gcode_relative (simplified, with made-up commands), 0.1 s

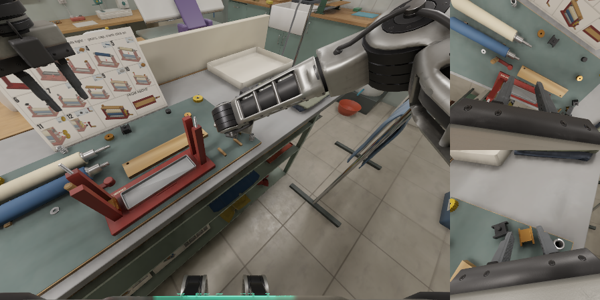R 556 -48 921, 67 -20 -71, -29 -96 0, 47. L 419 329 1119, 0 0 -100, 82 -57 0, 43. Base. Head 0 50. Camera 117 0 1311, 64 0 -77, 0 -100 0

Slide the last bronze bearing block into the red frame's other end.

T1 G91 G1 X0.0 Y-0.2 Z-1.3
